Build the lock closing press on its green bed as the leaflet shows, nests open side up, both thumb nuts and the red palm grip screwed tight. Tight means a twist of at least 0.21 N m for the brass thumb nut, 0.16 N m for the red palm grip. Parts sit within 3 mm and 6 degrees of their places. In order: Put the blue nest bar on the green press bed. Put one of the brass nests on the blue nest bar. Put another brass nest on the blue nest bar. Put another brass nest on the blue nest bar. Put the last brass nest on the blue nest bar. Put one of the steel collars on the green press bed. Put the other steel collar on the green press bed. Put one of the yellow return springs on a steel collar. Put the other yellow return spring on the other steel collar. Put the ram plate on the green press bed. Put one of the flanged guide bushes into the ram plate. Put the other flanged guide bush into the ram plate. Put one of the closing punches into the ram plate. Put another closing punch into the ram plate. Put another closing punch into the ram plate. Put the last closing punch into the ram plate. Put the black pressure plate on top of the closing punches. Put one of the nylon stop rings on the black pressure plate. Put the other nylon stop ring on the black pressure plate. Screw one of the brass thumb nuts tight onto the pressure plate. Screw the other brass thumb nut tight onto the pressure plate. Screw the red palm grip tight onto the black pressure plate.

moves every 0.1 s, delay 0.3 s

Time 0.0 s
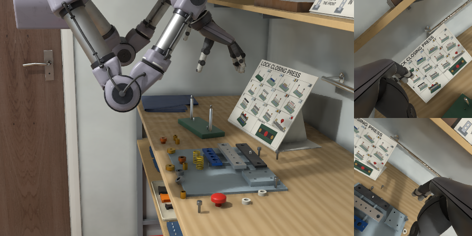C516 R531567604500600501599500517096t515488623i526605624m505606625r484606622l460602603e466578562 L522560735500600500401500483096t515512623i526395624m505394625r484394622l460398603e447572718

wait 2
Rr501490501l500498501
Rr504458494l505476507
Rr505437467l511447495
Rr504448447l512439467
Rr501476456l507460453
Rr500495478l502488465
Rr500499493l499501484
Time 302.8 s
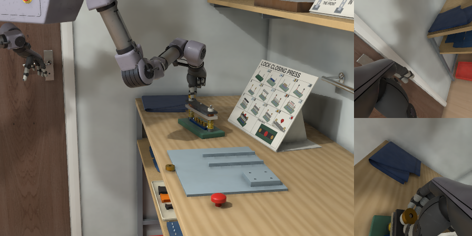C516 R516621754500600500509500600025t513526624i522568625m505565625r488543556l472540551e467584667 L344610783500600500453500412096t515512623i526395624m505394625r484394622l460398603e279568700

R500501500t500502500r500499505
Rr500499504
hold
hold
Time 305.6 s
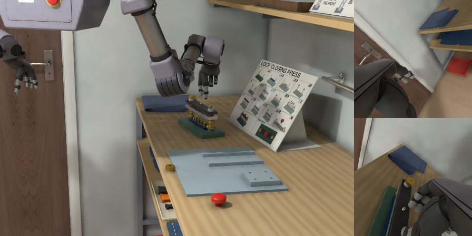C516 R528614724500600499488501599038t515520624i523574625m505574626r489540566l473538559e496583632 L353610717500600500471500404096t515512623i526395624m505394625r484394622l460398603e305568627

B479473516
B485481511
B492491505
hold
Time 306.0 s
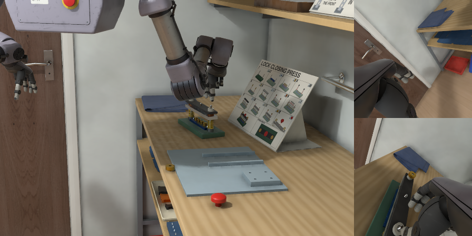C516 R533614715500600499482501598038t515520624i523574625m505574626r489540566l473538559e509583620 L359610697500600500478500402096t515512623i526395624m505394625r484394622l460398603e318568602

hold
hold
hold
hold
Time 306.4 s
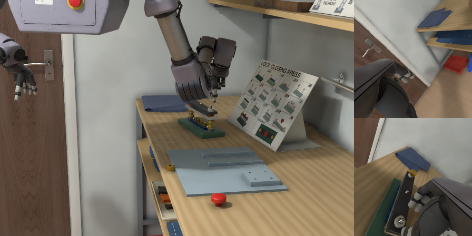C516 R534614713500600500480500598038t515520624i523574625m505574626r489540566l473538559e512583616 L360610692500600500479500402096t515512623i526395624m505394625r484394622l460398603e322568594

hold
R495502489
R490505476500499500500
R485509462
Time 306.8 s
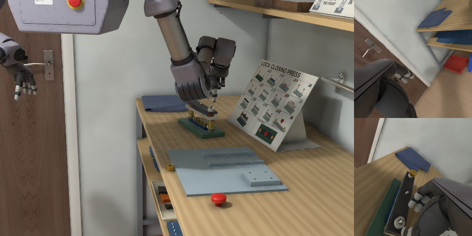C516 R534614713500600500480500598038t515520624i523574625m505574626r489540566l473538559e512583616 L360610692500600500479500402096t515512623i526395624m505394625r484394622l460398603e322568594

R482510455500499500500
R481510452500498500500
R480511450
R480512450499498501500
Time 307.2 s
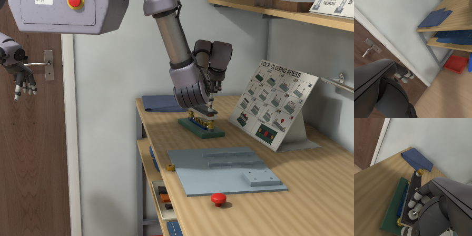C516 R529616702500600500480500598038t515520624i523574625m505574626r489540566l473538559e511585606 L360610692500600500479500402096t515512623i526395624m505394625r484394622l460398603e322568594

R480512452
R481512452500498501500
R480512450
R481512451500498500500
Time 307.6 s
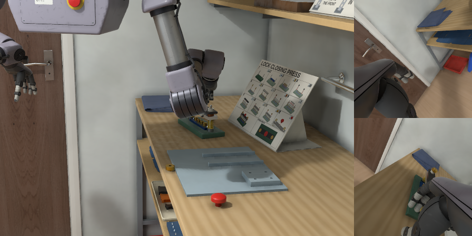C516 R520621681500600499477501597038t515520624i523574625m505574626r489540566l473538559e509586583 L360610692500600500479500402096t515512623i526395624m505394625r484394622l460398603e322568594

R480513451
R480514452
R480514452499498501500
R480515451
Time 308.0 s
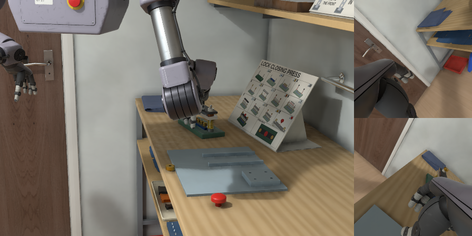C516 R511626660500600500475500597038t515520624i523574625m505574626r489540566l473538559e504581560 L360610692500600500479500402096t515512623i526395624m505394625r484394622l460398603e322568594

R481516452500498500500
R481519452
R482520455500499500500
R486520466
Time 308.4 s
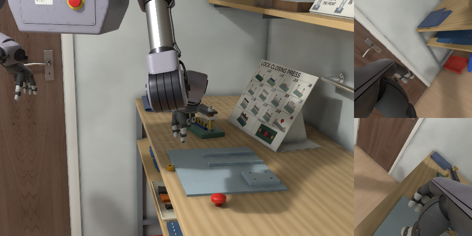C516 R502632639500600500473500596038t515520624i523574625m505574626r489540566l473538559e495571541 L360610692500600500479500402096t515512623i526395624m505394625r484394622l460398603e322568594

R490519477500499501500
R495512489
R499504496
hold
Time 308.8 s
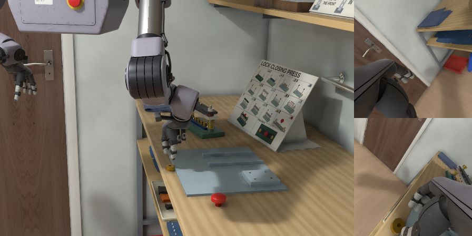C516 R495640623500600500472500596038t515520624i523574625m505574626r489540566l473538559e484561529 L360610692500600500479500402096t515512623i526395624m505394625r484394622l460398603e322568594

hold
R501505501
R503510501
R502512501
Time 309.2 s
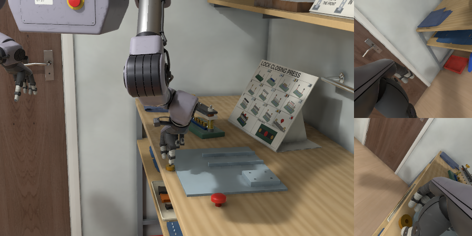C516 R494643621500600500471500596038t515520624i523574625m505574626r489540566l473538559e483559528 L360610692500600500479500402096t515512623i526395624m505394625r484394622l460398603e322568594

R501512500t500503500i500498500m500498500
R500510500t500506500i500495500m500494500
R500507500
Rt500505500i500495500m500494500
